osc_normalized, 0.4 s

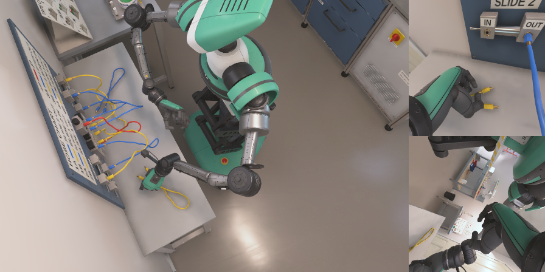R 318 107 983, 37 88 -29, -92 38 0, 14, tips 17 26 106, 17 68 108, 6 44 74, -10 40 66, -22 39 59. L 531 183 833, 19 -46 -87, -80 -58 13, 5, tips 18 -33 106, 18 -61 108, 6 -44 74, -10 -41 66, -21 -39 60. Base. Camera 428 619 2209, -15 -33 -93, -88 47 -2

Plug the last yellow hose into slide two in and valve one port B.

[0.000, 0.000, 0.000, 0.000, 0.000, 0.000, 0.70, 0.000, 0.000, 0.000, 0.000, 0.000, 0.000, 0.000, 0.000, 0.000, 0.000, 0.000, 0.000, 0.000, 0.000, 0.000, 0.000, 0.000, -0.014, 0.000, 0.000, 0.000, 0.90, 0.000, 0.000, 0.000, 0.000, 0.000, 0.000, 0.000, 0.000, 0.000, 0.000, 0.000, 0.000, 0.000, 0.000, 0.000, 0.000, 0.000, 0.000]
